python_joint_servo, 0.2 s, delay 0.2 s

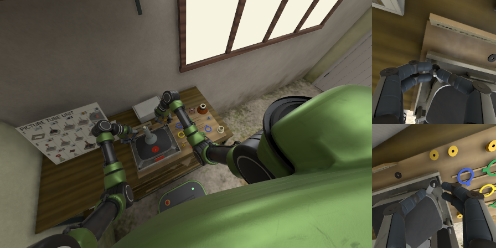R joints -6 18 93 38 -95 117, 580 -98 910, 0 0 -100, -20 -98 0, 29, tips 0 -24 145, 12 23 147, -12 22 147. L joints 0 16 88 39 -94 107, 576 153 860, 0 0 -100, 19 -98 0, 8, tips 0 13 128, 12 -12 131, -12 -11 131. Torso joints 649. Base. Camera 96 -30 1640, 47 -23 -85, -43 -90 0
right.servo_j([-0.111, 0.318, 1.622, 0.659, -1.663, 2.037])
right.gripper.move(0.029)
right.move_thumb(0.000, -0.024, 0.145)
right.move_index(0.012, 0.023, 0.147)
right.move_middle(-0.012, 0.022, 0.147)
left.servo_j([0.004, 0.277, 1.531, 0.689, -1.634, 1.864])
left.gripper.move(0.008)
left.move_thumb(0.000, 0.013, 0.128)
left.move_index(0.012, -0.012, 0.131)
left.move_middle(-0.012, -0.011, 0.131)
torso.move(0.649)
base.move(0.000, 0.000, 0.000)

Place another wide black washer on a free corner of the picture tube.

right.gripper.move(0.030)
right.move_middle(-0.012, 0.023, 0.147)
left.gripper.move(0.010)
left.move_thumb(0.000, 0.015, 0.128)
left.move_index(0.012, -0.013, 0.132)
left.move_middle(-0.012, -0.013, 0.131)
